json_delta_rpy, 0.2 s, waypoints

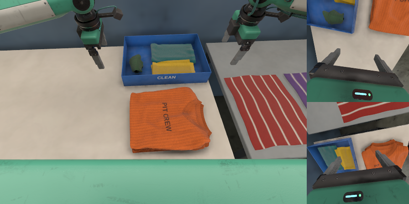R 600 -295 294, 10 1 -100, -99 -5 -10, 110. L 587 194 287, 11 0 -99, -99 -5 -11, 110. Base. Head 0 57. Camera 126 -1 665, 54 0 -84, 0 -100 0

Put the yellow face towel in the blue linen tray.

{"right": {"position": {"x": -21.7, "y": -8.7, "z": 15.7}, "rotation": {"roll": 0.0, "pitch": 0.2, "yaw": 0.0}}, "left": {"position": {"x": -22.6, "y": 31.1, "z": 12.2}, "rotation": {"roll": 0.1, "pitch": 0.2, "yaw": 0.0}}}
